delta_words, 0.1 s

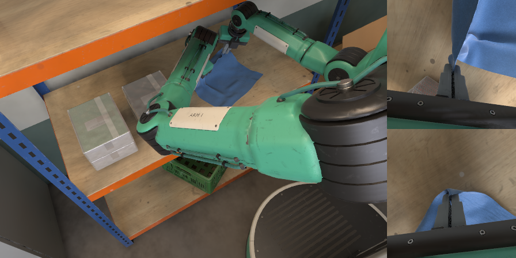R 78 739 918, -27 92 30, 96 25 8, 2. L -59 734 772, -25 94 24, 67 35 -65, 2. Camera 1412, -6 81 58, 100 7 0

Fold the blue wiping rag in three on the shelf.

R away 1 tipnear 2 cw 8 tipleft 3 close 2 L right 2 up 1 near 3 ccw 1 close 2
